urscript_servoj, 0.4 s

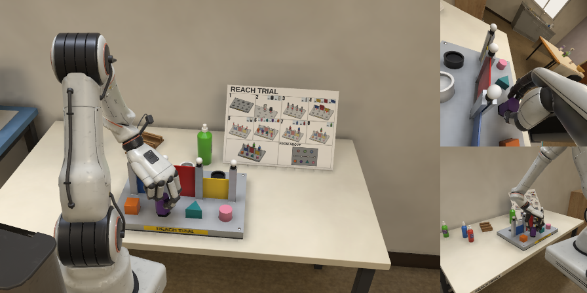R joints -21 22 120 -53 79 127, 468 31 851, 2 -1 -100, -31 -95 0, 33, tips 21 37 176, 34 91 178, 9 92 177, -15 61 79, -31 59 72. Torso joints 505. Base. Camera -462 -430 1736, 80 24 -56, 30 -95 2
servoj([-0.3715, 0.3822, 2.0885, -0.9331, 1.3735, 2.2178])
rq_move(192)
set_thumb([0.021, 0.037, 0.176])
set_index([0.034, 0.091, 0.178])
set_middle([0.009, 0.092, 0.177])
set_ring([-0.015, 0.061, 0.079])
set_little([-0.031, 0.059, 0.072])
set_torso([0.505])
set_base([0.000, 0.000, 0.0000])

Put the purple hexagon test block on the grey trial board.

servoj([-0.3700, 0.3820, 2.1087, -0.9371, 1.3267, 2.2391])
rq_move(220)
set_thumb([0.025, 0.070, 0.165])
set_index([0.031, 0.074, 0.172])
set_middle([0.008, 0.077, 0.172])
set_little([-0.030, 0.059, 0.073])
